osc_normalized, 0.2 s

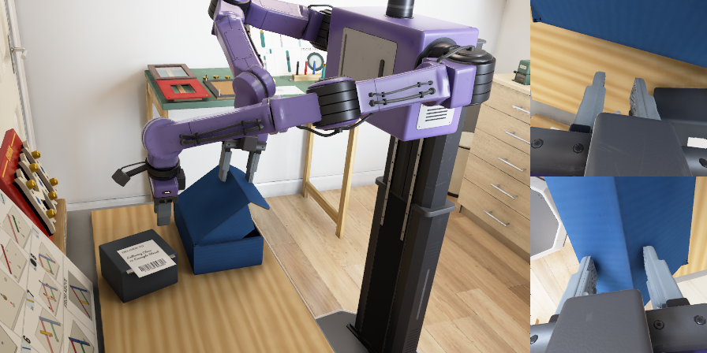R 453 -5 162, 16 -2 -99, 98 -14 16, 54. L 628 -13 94, -4 -25 -97, 14 96 -25, 30. Camera 911 955 677, -44 -79 -44, -89 46 5

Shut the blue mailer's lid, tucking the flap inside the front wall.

[0.000, 0.000, 0.000, 0.000, 0.000, 0.000, -0.14, -0.007, 0.004, -0.008, 0.000, 0.000, 0.000, 0.36]
